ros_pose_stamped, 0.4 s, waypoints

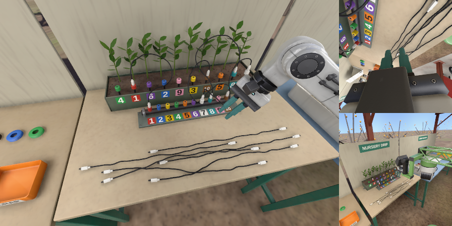R 782 -71 172, 9 45 -89, -79 -51 -34, 19. Base. Head -12 50. Camera 518 179 536, 63 -13 -77, -21 -98 0
pose: {position: {x: 0.7823, y: -0.0711, z: 0.1717}, orientation: {x: -0.866, y: 0.441, z: 0.063, w: 0.228}}
gripper: {position: 0.0191}
base: {forward: 0.0000, left: 0.0000, turn_left: 0.000}
head: {pan: -0.209, tilt: 0.872}

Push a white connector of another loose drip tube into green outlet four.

pose: {position: {x: 0.7741, y: 0.0340, z: 0.1255}, orientation: {x: -0.751, y: 0.560, z: 0.197, w: 0.290}}
base: {forward: 0.0001, left: 0.0000, turn_left: 0.000}
